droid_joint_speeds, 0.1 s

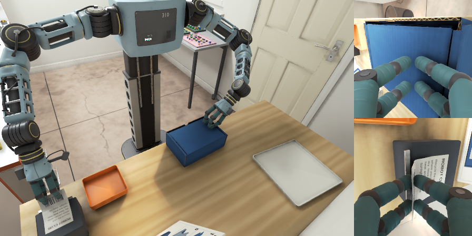R joints 84 80 -118 74 110 -28 -19, 501 -564 887, 50 2 -87, 87 4 50, 0, tips 19 -5 130, 19 7 130, -19 7 130, -19 -6 130. L joints 50 53 -78 93 111 -46 -72, 446 104 878, 1 -72 -69, -3 69 -72, 3, tips 19 10 131, 19 -10 131, -19 -10 131, -19 10 131. Torso joints 773. Base. Camera 951 -404 1513, -63 41 -66, 50 86 5

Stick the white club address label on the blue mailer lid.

[0.18, 0.08, 0.12, 0.08, -0.22, -0.28, 0.16, 1.00, 0.000, 0.000, 0.000, 0.000, 0.000, 0.000, 0.000, 0.011, 0.003, 0.000, 0.000, 0.000, 0.00, 0.00, 0.00, -0.01, 0.00, 0.00, 0.00, 0.97, 0.000, 0.000, 0.000, 0.000, 0.000, 0.000, 0.000, 0.000, 0.000, 0.000, 0.000, 0.000, 0.000, 0.000, 0.000, 0.00]
